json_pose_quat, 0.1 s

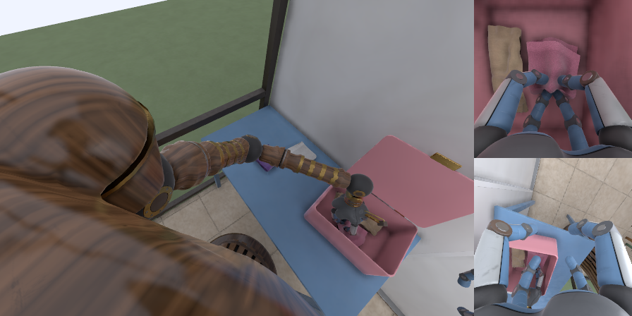R 398 -580 1069, 0 0 -100, -71 71 0, 90, tips 0 -55 179, 54 0 179, 0 54 179, -54 0 179. L 510 -277 859, -8 -34 -94, -84 -49 25, 16, tips 0 26 178, 28 2 178, 2 -9 178, -8 1 179. Base. Head 35 58. Camera 92 35 1687, 43 31 -85, 57 -82 0
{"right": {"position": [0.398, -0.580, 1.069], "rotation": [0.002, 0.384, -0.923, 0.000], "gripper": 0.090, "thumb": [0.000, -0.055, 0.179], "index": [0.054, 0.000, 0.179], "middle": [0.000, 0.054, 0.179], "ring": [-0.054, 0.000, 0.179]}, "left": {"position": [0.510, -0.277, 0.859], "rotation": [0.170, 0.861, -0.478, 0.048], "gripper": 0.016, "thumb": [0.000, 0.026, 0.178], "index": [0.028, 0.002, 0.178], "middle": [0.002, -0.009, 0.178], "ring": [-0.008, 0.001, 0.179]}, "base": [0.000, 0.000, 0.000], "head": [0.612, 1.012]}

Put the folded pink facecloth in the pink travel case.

{"right": {"position": [0.397, -0.580, 1.069], "gripper": 0.089, "index": [0.055, 0.000, 0.179], "middle": [0.000, 0.055, 0.179], "ring": [-0.055, 0.000, 0.179]}, "left": {"position": [0.511, -0.273, 0.853], "rotation": [0.152, 0.864, -0.479, 0.041], "gripper": 0.001, "thumb": [0.000, 0.015, 0.173], "index": [0.012, 0.000, 0.170], "middle": [0.000, 0.008, 0.168], "ring": [0.010, 0.000, 0.167]}, "head": [0.611, 1.012]}
